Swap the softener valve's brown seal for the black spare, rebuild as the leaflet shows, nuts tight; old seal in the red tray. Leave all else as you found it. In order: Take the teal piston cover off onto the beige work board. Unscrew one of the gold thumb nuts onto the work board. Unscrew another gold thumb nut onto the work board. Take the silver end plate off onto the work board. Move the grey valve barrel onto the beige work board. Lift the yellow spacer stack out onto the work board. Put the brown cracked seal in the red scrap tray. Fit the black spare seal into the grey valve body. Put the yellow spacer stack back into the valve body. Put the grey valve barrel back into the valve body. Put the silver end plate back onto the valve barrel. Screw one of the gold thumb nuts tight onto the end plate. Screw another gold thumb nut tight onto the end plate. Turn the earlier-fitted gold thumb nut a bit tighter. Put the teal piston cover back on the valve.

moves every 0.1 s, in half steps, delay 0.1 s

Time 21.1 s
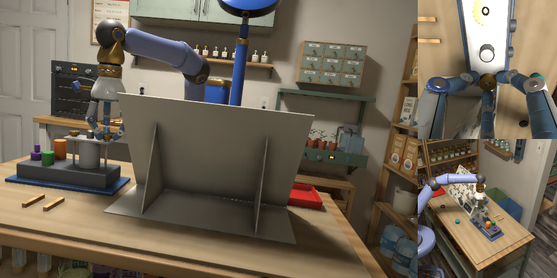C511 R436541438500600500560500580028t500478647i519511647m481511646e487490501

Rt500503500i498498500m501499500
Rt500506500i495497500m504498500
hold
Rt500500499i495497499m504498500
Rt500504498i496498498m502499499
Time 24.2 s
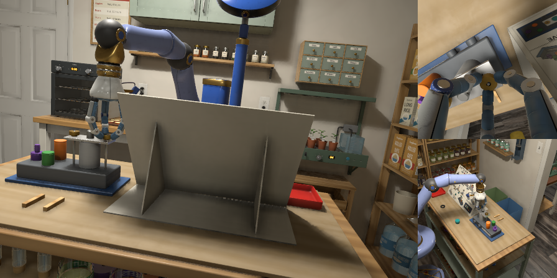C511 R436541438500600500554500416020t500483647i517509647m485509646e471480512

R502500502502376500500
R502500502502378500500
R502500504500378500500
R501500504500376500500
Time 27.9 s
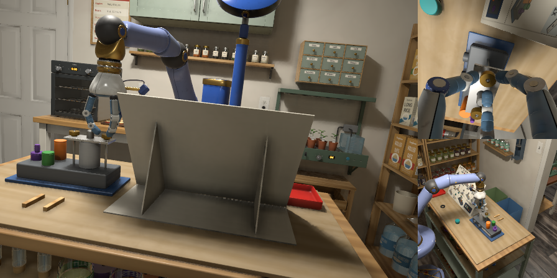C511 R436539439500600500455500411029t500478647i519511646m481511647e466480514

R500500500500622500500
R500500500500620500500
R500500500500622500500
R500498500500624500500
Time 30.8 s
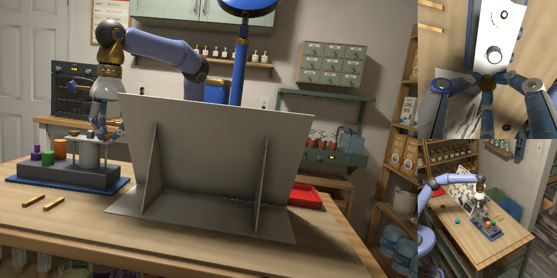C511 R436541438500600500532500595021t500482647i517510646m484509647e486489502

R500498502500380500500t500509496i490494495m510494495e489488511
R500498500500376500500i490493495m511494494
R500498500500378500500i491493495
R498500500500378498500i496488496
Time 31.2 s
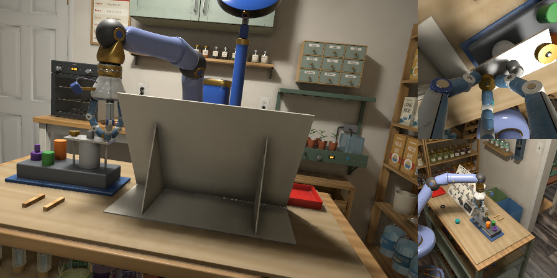C511 R436541439499600500439499579020t500481647i512513645m484509647e482486505

R500500500502376498500t500509496i499489497m509495495
R500498500500376498500i496489496m510494495
R500498498500376498500t500510496i494490496
R500498498500376500500m509493495e489492507
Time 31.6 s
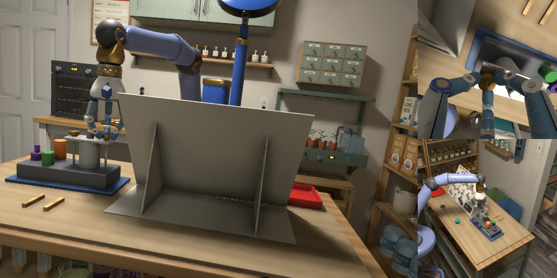C511 R436541439500600500401500513021t500481647i515511646m486509646e479484507

R502498498500376500500
R502498500500378500500
R502500500502378500500
R502500500502376500500
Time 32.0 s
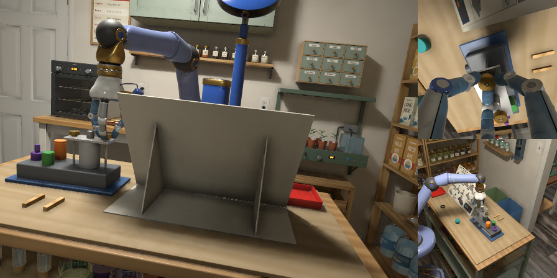C511 R436541438499600500436499423020t500481647i515511646m485508646e476481510

R502500500502376498500t500511495i495489495m509495495
R502500500502376498500
R502500502502376498500
R502498502500376500500e489496507
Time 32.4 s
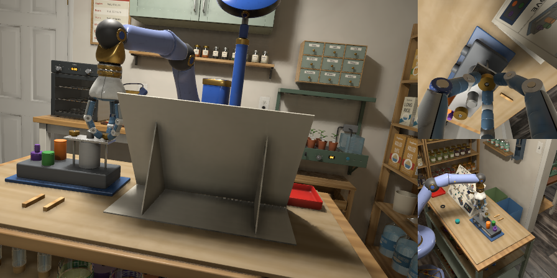C511 R436541438500600500521500402020t500481647i515510645m485509646e472480512

R500498502500378500500
R502498502500376500500
R500498502502378500500
R500498502502378500500i495490497m507493496
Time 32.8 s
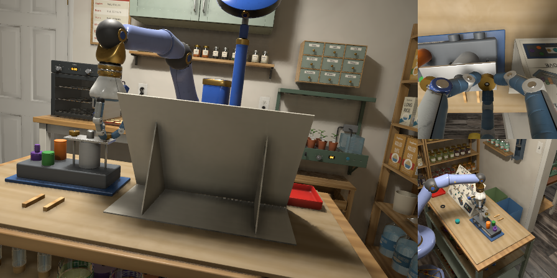C511 R436541438500600499584500446020t500481647i516510645m486509646e470480513

R500498502502378500500
R500498502500378498500
R498500502500378498500
R498500502500380500500e491498505
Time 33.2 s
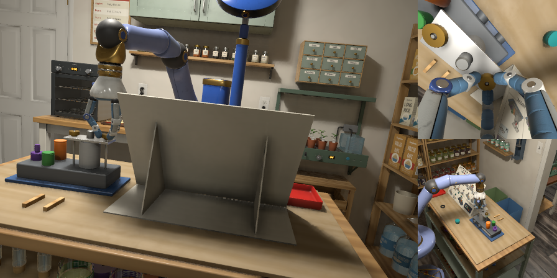C511 R437541438501600500595499531021t500481647i516510646m486509646e466480514

R498500500500404500500
R498498500500434500500
R498500500500454500500
R498500500500460500500
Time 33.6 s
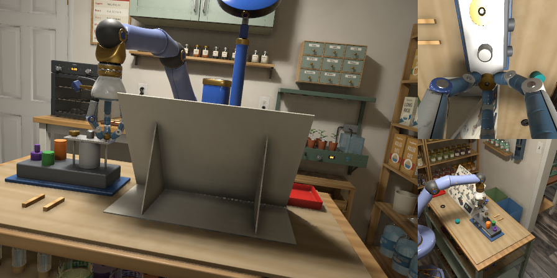C511 R437541439500600500559500581021t500481647i516510646m486509646e464480515

R498502500500460500500e469502510
R498502500500460500500e438508518
R496500501500474500500e444508517
R498500498500490498500m506493496
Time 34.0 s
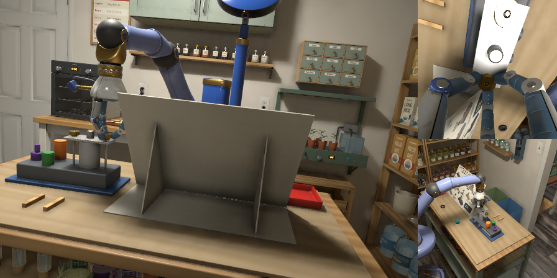C511 R437541439500600500533500594020t500481647i516510646m486509646e457480517

R498500498
R498500500500500500500
hold
hold
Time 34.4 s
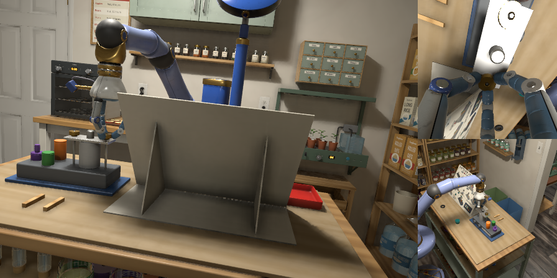C511 R437541439500600500531500595021t500481647i516510646m485509646e454481518

R498498498t500509496i495493497m505494497
R498496498500504500500t500504499i498496499m502497499
R496490501500520500500t500499500i501500500m499500500
R494486501498544500500m499500500
R496490501498578500500t500498499i502501499m499500499
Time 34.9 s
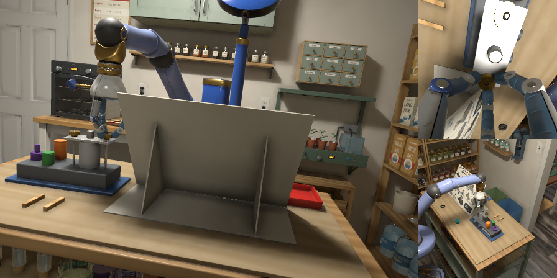C511 R436540439500600500540500592024t500480647i517510646m483511647e454481518

R498496500500606500500t500497500i502502500m500500499
R500500500500620500500i501501500
R500500500500624500500
R500498500500622500500m500499500
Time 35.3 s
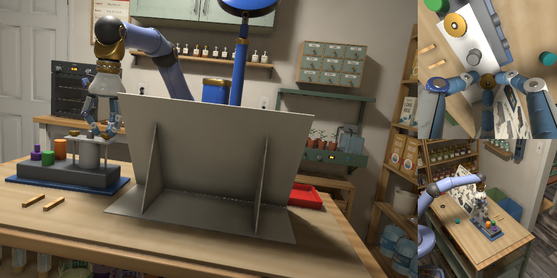C511 R436539439500600500592500538027t500477647i518511646m483511646e457480517

R500500500500622500500
R500500500500622500500m499500500
R502500500500622500500i501500501
R500500500500620500500m498501500
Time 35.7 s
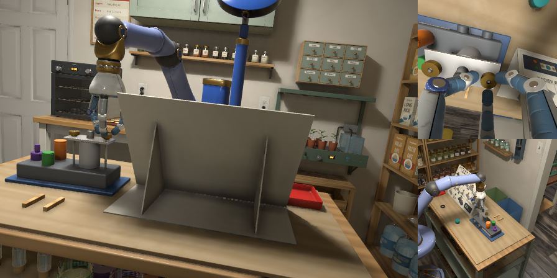C511 R436539439500600500588500452027t500477647i518511646m482511646e460479516

R500500500500620500500
R500498500500624500500
R500498500500624500500
R500500500500622502500
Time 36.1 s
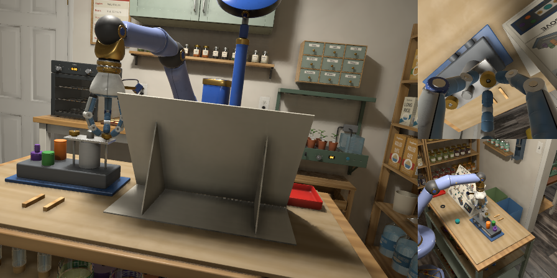C511 R436539438500600500518500402029t500477647i519511647m481511646e463479515

R500500502500622500500
R502500500498622500500
R500500500500622500500
R500498500500622500500
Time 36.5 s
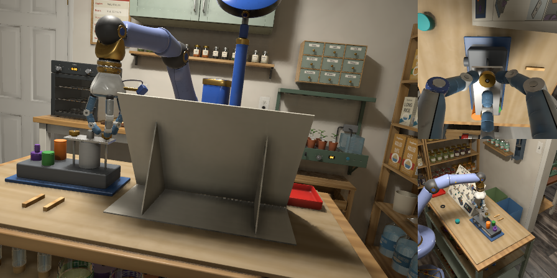C511 R436539438500600500435500424029t500477647i519511647m480512646e466479514

R500500500500622500500
R500500500498622502500
R500500500500622502500
R500498500500622500500
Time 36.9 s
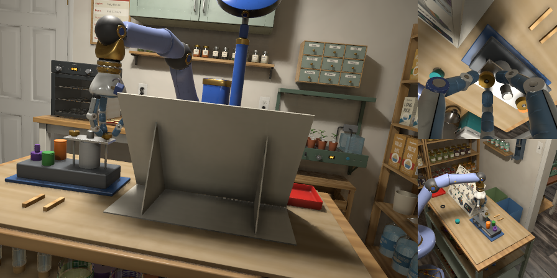C511 R436539439500600500400500503029t500477647i519511647m480512646e469480512

R500498500498622500500
R500500502498622500500
R500500502500620500500
R500500500500620500500
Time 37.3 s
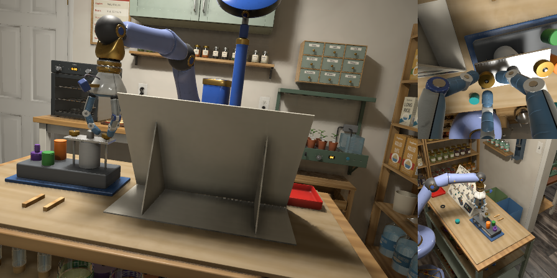C511 R436539439501600500440500580029t500477647i519511647m480512646e472481511

R500500500500622502500
R500502500500622502500
R500506500500616500500e526514483
R500512500500590500500e548530466
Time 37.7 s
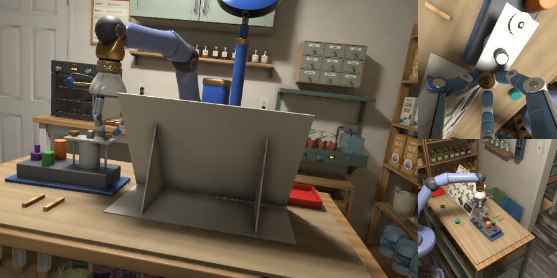C511 R436539439500600500524500597029t500477647i519511647m480512646e476482509

R502514500500560500500e566552449
R504506498500530500500e549544459
hold
hold
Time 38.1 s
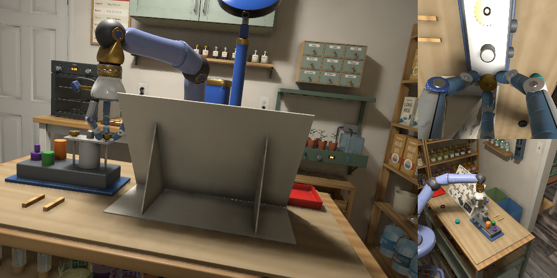C511 R436541438501600500559500581029t500477647i519511647m480512646e486490501

hold
Rt500503500i498498500m501499500
Rt500506500i495497500m504497500
hold
Ri498499500m504498500
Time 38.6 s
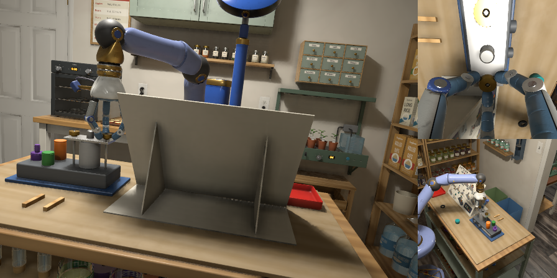C511 R436541438501600500559500581025t500480647i517510647m481511646e486490501

Rt500503498i496498498m502499499
Rt500507497i492495496m506496497
Rt500510495i488493493m510494494
Ri488493494m511494495
R500498502500498500500
R500498502500468500500
R502498502500432500500
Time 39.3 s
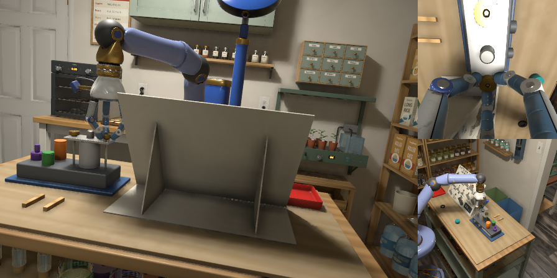C511 R436541438501600500558500581021t500482647i516509647m483509646e486490501

R502498500500404500500i489492494m511496495
R502498500500388500500
R500498502500380500500
R500498502500376500500e489490511
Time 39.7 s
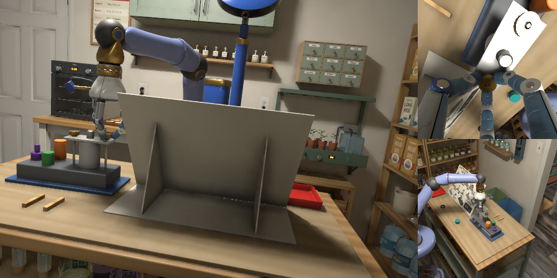C511 R436541438500600500499500600021t500482646i516509647m483509646e484487503

R502498502500378500500
R502500500502376498500
R500498502502378498500
R500498502500378498500
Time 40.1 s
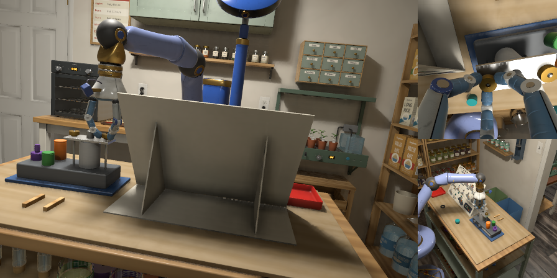C511 R436541439500600501421499561021t500483646i516510647m484509646e482485506

R500498502500378498500
R500498502500376500500t500508497i489490494m511497495
R502498502500378500500
R502498502500376500500e489492507
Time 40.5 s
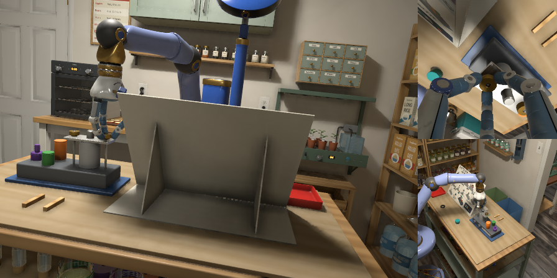C511 R436541439500600500403500477021t500483646i516510647m484509646e478482509

R500498502502376500500
R500498502502378500500
R500500500502378498500
R502500500502378498500
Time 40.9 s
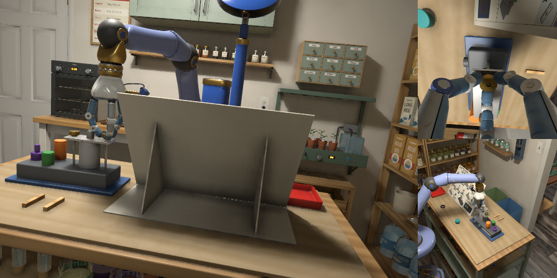C511 R436541439499600500468500405021t500483646i516510647m484510646e474481511

R502498502500378500500
R502498502500378500500
R502498502502378500500
R502498502502376500500e488498503
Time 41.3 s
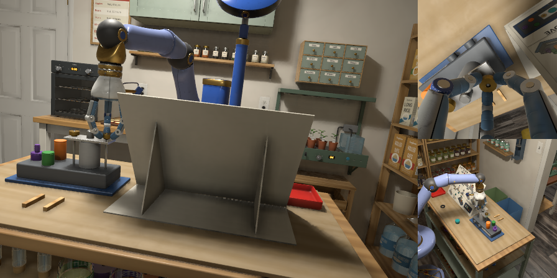C511 R436541439499600500554500416021t500483647i516510647m483509646e470480513

R502500502500378498500
R502500502500376498500m513497494
R502498502502378500500
R502498502502376500500
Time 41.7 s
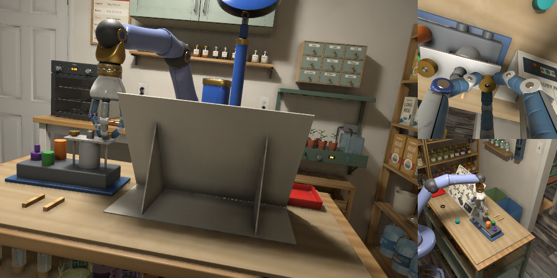C511 R436541439500600499598500478021t500482647i515509647m483509646e468479514

R502500502500378500500
R500498502500380500500
R500498502500408500500m510498496
R500500502500438500500
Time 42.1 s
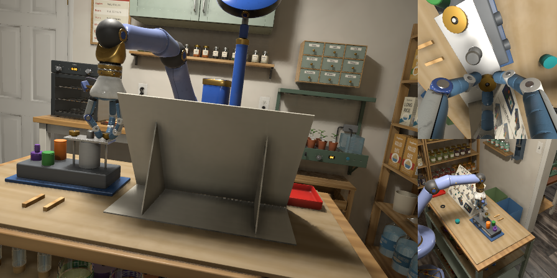C511 R436541438500600500579500562021t500482647i517508647m485509645e464479515

R500500502500456500500
R500500502502460500500
R500502502502460498500e470504506
R500502502502462498500e441508515
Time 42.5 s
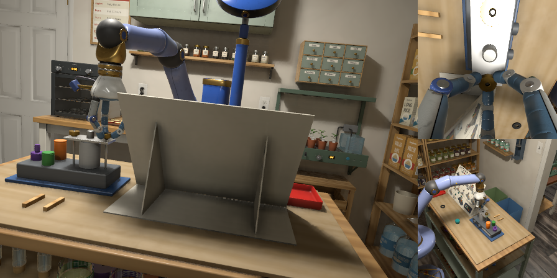C511 R436541438500600500549500587021t500482647i517508647m485510645e463479516

R498496502500474500500i487493493m508497496e447508515
R498494502
R500496502
hold
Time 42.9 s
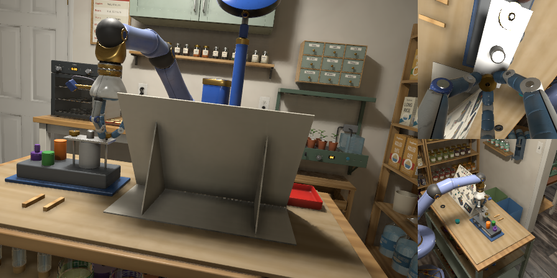C511 R437540439500600500531500595021t500482647i517508647m485509645e454481518

hold
R500494502t500510495i486492492m509496496
R500486502i485492492m509495496
R500476500
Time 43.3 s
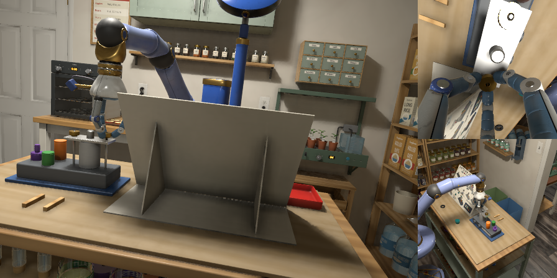C511 R437540439500600500531500595021t500482647i517508647m485509645e454481518

R501472504500504500500m510496496
R500476516500520500500
R500484532500540500500
R501498552500564500500
